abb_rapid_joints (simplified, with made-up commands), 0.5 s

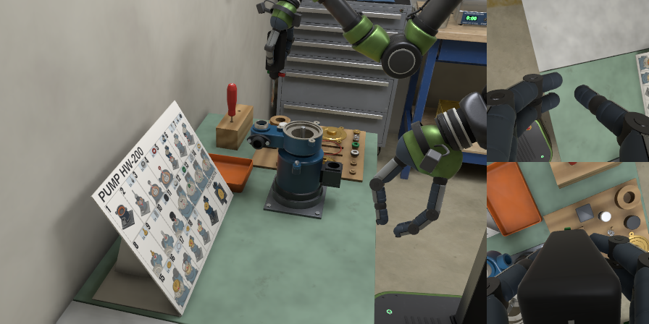R joints 7 21 112 36 -106 125, 589 -227 308, 15 -8 -99, -44 -90 0, 36, tips 0 -25 145, 12 28 146, -12 28 146. L joints 50 -6 138 43 -92 115, 399 456 293, 34 25 -91, 87 -45 20, 13, tips 0 15 145, 12 -14 147, -12 -15 147. Torso joints 723. Base. Camera 590 1042 740, 5 -85 -52, -100 -7 2
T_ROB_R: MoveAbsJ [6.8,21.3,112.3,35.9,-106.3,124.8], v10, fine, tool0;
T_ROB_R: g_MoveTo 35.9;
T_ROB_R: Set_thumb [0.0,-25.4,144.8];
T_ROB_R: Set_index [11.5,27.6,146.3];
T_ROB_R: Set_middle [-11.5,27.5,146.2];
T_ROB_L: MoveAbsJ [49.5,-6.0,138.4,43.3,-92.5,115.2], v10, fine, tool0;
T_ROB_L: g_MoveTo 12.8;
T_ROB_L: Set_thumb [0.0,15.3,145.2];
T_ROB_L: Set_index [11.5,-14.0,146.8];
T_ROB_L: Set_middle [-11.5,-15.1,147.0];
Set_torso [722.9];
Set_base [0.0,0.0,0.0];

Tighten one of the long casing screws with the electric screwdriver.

T_ROB_R: MoveAbsJ [-11.0,16.2,128.6,21.5,-107.1,147.4], v300, fine, tool0;
T_ROB_R: g_MoveTo 20.9;
T_ROB_R: Set_thumb [0.0,-2.9,136.0];
T_ROB_R: Set_index [11.5,7.8,140.4];
T_ROB_R: Set_middle [-11.5,7.7,140.3];
T_ROB_L: g_MoveTo 12.4;
T_ROB_L: Set_thumb [0.0,14.6,144.4];
T_ROB_L: Set_index [11.5,-14.2,146.9];
T_ROB_L: Set_middle [-11.5,-15.5,146.9];
Set_base [-0.1,0.0,0.0];
